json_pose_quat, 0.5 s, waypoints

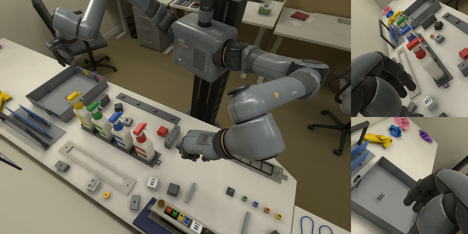R 598 -304 339, 0 0 -100, 21 -98 0, 45, tips 17 16 123, 26 78 125, 6 78 125, -13 40 67. L 552 357 328, 2 -1 -100, -29 96 -2, 36, tips 17 -20 124, 26 -73 125, 6 -73 125, -13 -40 66. Base. Camera 755 463 794, -45 -41 -79, -67 74 0
{"right": {"position": [0.598, -0.304, 0.339], "rotation": [0.002, 0.994, 0.107, -0.001], "gripper": 0.045, "thumb": [0.017, 0.016, 0.123], "index": [0.026, 0.078, 0.125], "middle": [0.006, 0.078, 0.125], "ring": [-0.013, 0.040, 0.067]}, "left": {"position": [0.552, 0.357, 0.328], "rotation": [0.008, -0.146, 0.989, -0.008], "gripper": 0.036, "thumb": [0.017, -0.020, 0.124], "index": [0.026, -0.073, 0.125], "middle": [0.006, -0.073, 0.125], "ring": [-0.013, -0.040, 0.066]}, "base": [0.000, 0.000, 0.000]}

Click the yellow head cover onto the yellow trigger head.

{"done": true}
